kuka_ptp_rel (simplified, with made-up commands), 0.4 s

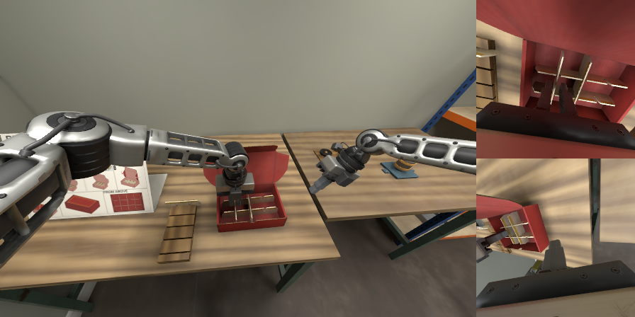R joints 84 71 -105 97 -66 60 -164, 414 -295 111, 1 47 -88, -2 -88 -47, 0. L joints 87 2 -114 79 -89 66 -104, 429 -34 61, 1 1 -100, -2 -100 -1, 15. Torso joints 477. Base. Head -6 42. Camera 123 -9 537, 74 -8 -67, -11 -99 0

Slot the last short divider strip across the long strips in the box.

R: PTP_REL {A1 0.13, A2 0.05, A3 0.04, A4 0.10, A5 -0.02, A6 0.14, A7 0.12}
L: PTP_REL {A1 5.95, A2 7.00, A3 0.25, A4 10.75, A5 1.61, A6 1.11, A7 15.38}
L: GRIP(20.2)
SET_torso({t1 -1.0})
